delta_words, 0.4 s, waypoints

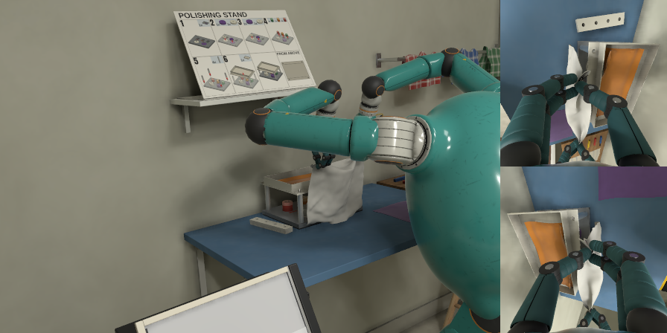R 343 334 1622, -17 95 25, 50 30 -81, 0, tips 0 3 143, 12 16 145, -12 14 146. L 193 331 1526, -15 95 26, -49 -30 82, 0, tips 0 -3 143, 12 -17 146, -12 -15 146. Base. Camera 558, -2 21 98, 100 7 0

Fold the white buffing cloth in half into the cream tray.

R right 10 down 36 near 20 tipnear 4 tipright 3t500504498i500497499m500495498 L right 9 down 35 near 21 tipnear 4 tipright 2t500495497i500505499m500505499 B500500500
